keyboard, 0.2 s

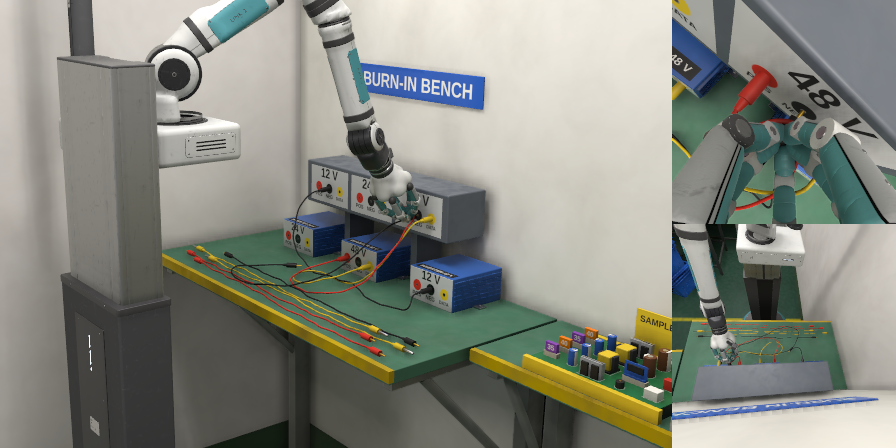R 179 539 2177, 43 79 43, 50 19 -85, 8, tips 0 -11 146, 9 -3 146, 5 9 145, -8 11 147, -11 -5 147. Base. Camera 752, 0 25 97, 100 -1 0

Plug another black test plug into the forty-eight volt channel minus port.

> d5 r2 w2 e1 l1 x8 index -1 1 0
